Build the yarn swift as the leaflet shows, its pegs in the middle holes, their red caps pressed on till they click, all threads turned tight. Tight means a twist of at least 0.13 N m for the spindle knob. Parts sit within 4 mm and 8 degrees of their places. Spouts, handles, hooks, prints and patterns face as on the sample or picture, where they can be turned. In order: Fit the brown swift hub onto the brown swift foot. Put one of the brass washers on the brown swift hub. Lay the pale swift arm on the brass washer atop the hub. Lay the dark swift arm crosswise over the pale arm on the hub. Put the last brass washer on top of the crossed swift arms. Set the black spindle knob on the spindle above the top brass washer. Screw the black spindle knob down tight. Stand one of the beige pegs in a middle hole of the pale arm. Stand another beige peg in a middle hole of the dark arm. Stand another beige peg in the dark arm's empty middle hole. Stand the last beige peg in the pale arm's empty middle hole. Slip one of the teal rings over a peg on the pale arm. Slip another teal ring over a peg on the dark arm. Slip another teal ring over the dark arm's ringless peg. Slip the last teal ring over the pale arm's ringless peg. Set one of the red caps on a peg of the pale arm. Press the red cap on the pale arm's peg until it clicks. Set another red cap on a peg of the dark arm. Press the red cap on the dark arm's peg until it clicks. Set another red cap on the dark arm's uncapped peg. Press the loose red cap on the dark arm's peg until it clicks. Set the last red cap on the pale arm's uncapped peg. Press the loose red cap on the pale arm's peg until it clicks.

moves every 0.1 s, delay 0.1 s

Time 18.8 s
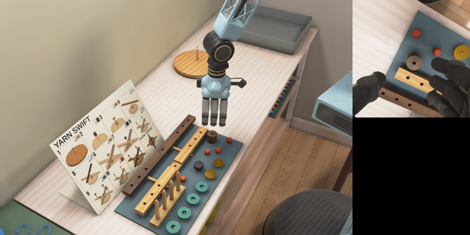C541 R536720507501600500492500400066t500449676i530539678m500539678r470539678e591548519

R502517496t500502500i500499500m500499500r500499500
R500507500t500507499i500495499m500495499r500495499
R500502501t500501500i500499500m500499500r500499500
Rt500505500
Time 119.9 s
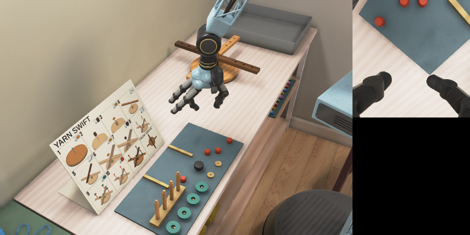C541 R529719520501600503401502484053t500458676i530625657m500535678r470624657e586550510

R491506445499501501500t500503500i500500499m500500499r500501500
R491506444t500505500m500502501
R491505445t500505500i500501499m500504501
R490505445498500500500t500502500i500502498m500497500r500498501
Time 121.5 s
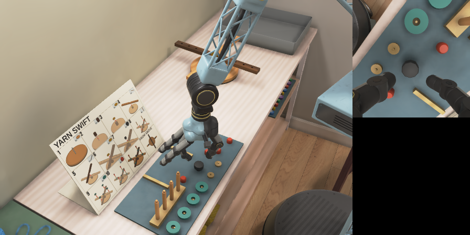C541 R521732470500600500401500485047t500463676i530625657m500534678r470623658e574560479

R500519500
R501521500t500502500m500499500
R501520500t500505500m500495500
R500515500500500500500t500509500m500492500
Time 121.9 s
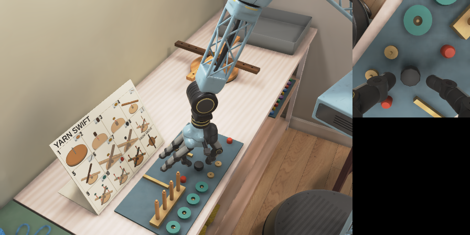C541 R521740470500600500401500485046t500464676i530625657m500534678r470623658e570565478

R500508500t500511500m500489500
Rt500503499i500499501m500496499r500501499
Rt500509497i500495505m500487496r500499501
Rt500516494i500493506m500476490r500495504
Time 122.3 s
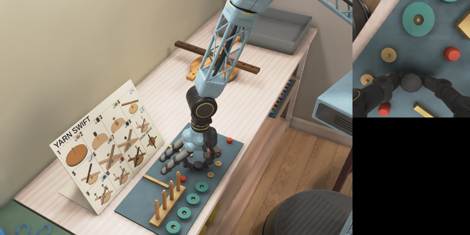C541 R521743470500600501401500486032t500471676i530624657m500527678r470623659e567568478

Rt500521492i500493506m500470487r500492506
Rt500520493i500492506m500471488r500491507
Ri500492506m500470488r500492506
Ri500492506r500492505
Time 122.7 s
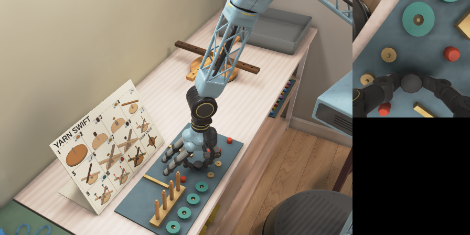C541 R521743470500600500401500485028t500473675i530616664m500525677r470614665e567568478

R500499500i500492505r500492505
R500493501i500492505r500492505
R501485502i500493504r500492505
R502473508i500492504r500493504
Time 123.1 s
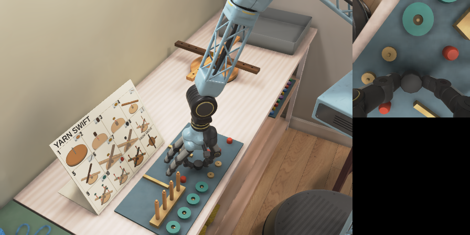C541 R521741470500600501401500485028t500473675i530606671m500525677r470605672e568567478

R504466517
R506470533500497500500i500494503e519477522
R508479546500492500500i500494503r500498501
R509487550500487499500
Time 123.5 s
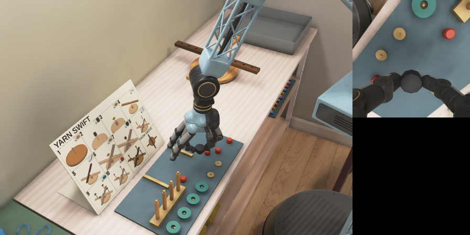C541 R523729480499600501402500482028t500473675i530599675m500525677r470599675e575558484

R509491549500484499500
R508493545500482500500
R507494543500481500500
R507494541500481500500
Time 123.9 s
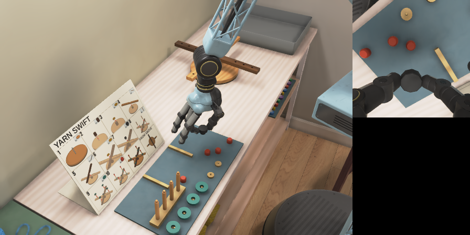C541 R526725501500600500409500459028t500473675i530595676m500524677r470598675e580554501

R507494540500481500500
R507493540500481500500
R507493541500481500500
R507493541500482500500
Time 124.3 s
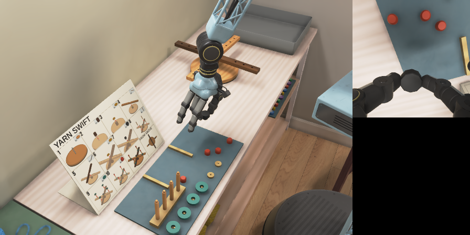C541 R529722518500600500425500434028t500473675i530595676m500524677r470598675e585552517

R507494541500482500500
R507494541500481500500
R507494540500481500500
R507494540500481500500
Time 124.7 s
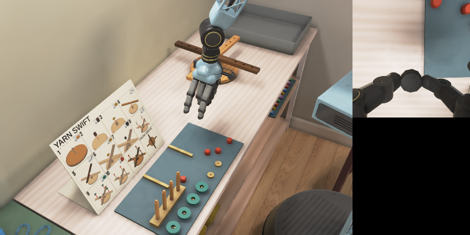C541 R532720536500600500446500416028t500473675i530595676m500524677r470598675e592552532

R507494540501481500500
R507494541501481500500
R508493540500481500500
R507493541500481500500
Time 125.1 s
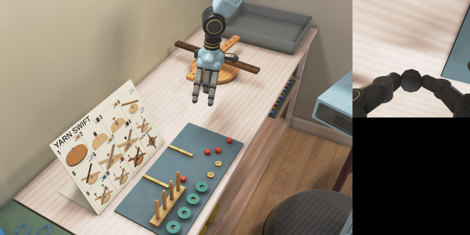C541 R535717553500600500473500404028t500473675i530595676m500524677r470598675e601553545

R507494541500481500500
R507494540500481500500
R507494541500482500500
R507494541500482500500
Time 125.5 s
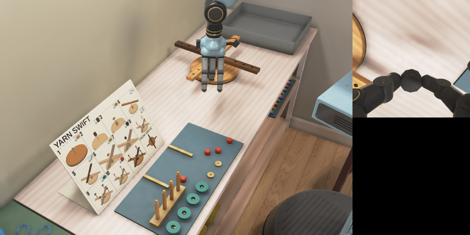C541 R538714570500600500501500400028t500473675i530595676m500524677r470598675e610556557

R507494540500481500500
R507493540501481500500
R508494540501481500500
R507494540500481500500
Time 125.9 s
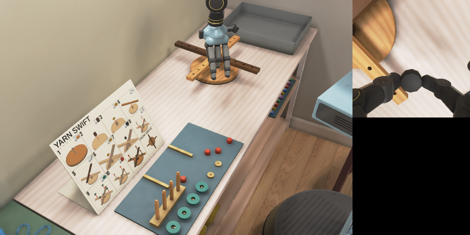C541 R541711588501600500529500404028t500473675i530595676m500524677r470598675e619560568

R507494541500481500500
R507494542501481500500
R507493543501482500500
R508493547500484500500
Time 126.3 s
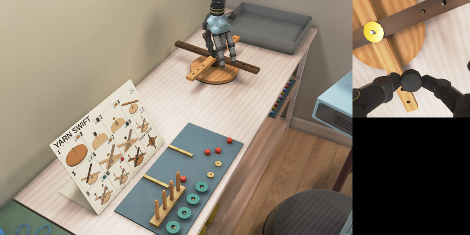C541 R543709606501600500555500417028t500473675i530595676m500524677r470598675e627565577

R509494551500486501500
R509501546501491501500
R506509535
R503514520
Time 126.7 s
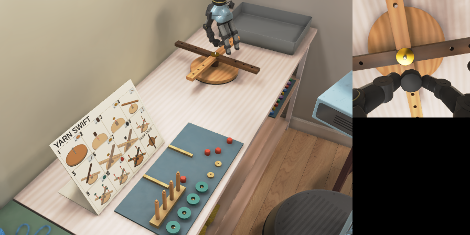C541 R547708626500600500569500427028t500473675i530595676m500524677r470598675e634573586

R501515508500500500500
R500509501
hold
hold
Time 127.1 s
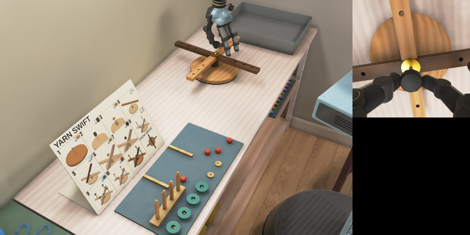C541 R547713629500600500569500428028t500473675i530595676m500524677r470598675e633578589

R500499500
hold
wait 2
R500505500
R500510500499500500500
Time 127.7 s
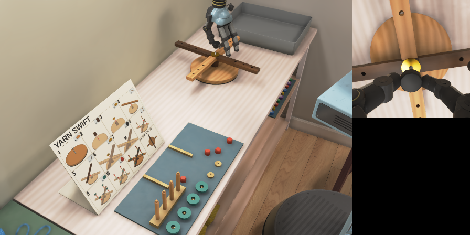C541 R547713629500600500569500427028t500473675i530595676m500524677r470598675e633577589

R500512501498500500500
R500511501
R500509500
R500508499
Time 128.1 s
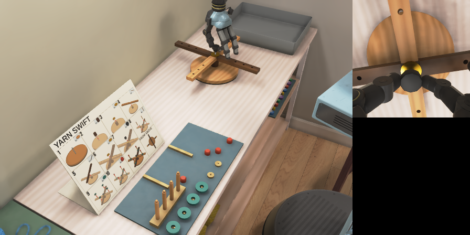C541 R547718629500600498569498427028t500473675i530595676m500524677r470598675e632581591

hold
hold
hold
hold
hold
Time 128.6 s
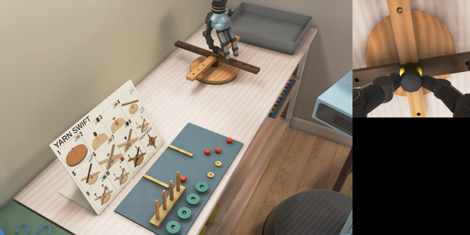C541 R547719629500600498569499427028t500473675i530595676m500524677r470598675e632582591

R500502500
R500503500
R500503500500506500500
R500501500500514500500
R500501500500525500500
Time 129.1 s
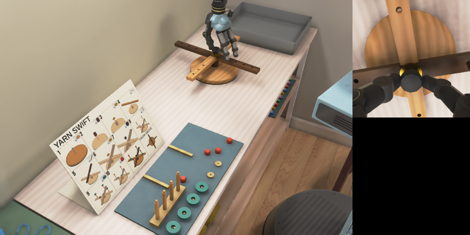C541 R547720629500600498566499425028t500473675i530595676m500524677r470598675e631582591

R500501500500534500500
R500501500500541500500
R500501500500546500500
R500501500500548500500
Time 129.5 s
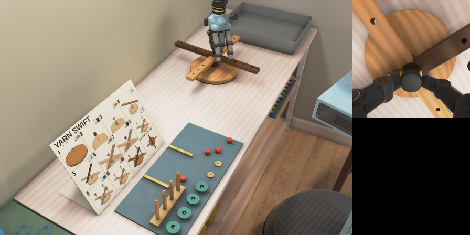C541 R547720629499600498525498403028t500473675i530595676m500524677r470598675e627579588

R500501500500549500500
R500501500500549500500
R500501500500549500500
R500501500500550500500
